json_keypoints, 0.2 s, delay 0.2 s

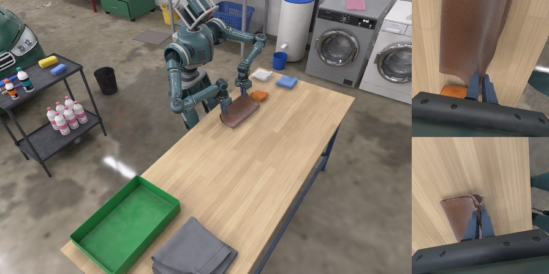R 385 -185 78, 6 0 -100, -100 6 -6, 7. L 399 39 82, 7 -1 -100, -100 7 -7, 8. Base. Camera 1259 -1468 1350, -45 56 -69, 80 59 -4
{"right": {"points": [377.7, -185.0, 198.1, 398.6, -185.8, 79.2, 372.1, -184.2, 77.5]}, "left": {"points": [390.9, 40.0, 201.5, 384.6, 40.1, 80.8, 413.0, 38.2, 82.7]}, "base": [0.0, 0.0, 0.000]}

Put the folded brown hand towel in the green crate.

{"right": {"points": [387.1, -185.2, 213.9, 406.7, -185.9, 94.9, 382.5, -184.4, 93.4]}, "left": {"points": [400.9, 39.9, 216.7, 395.1, 39.8, 96.2, 420.4, 38.2, 97.6]}, "base": [0.1, 0.0, 0.000]}
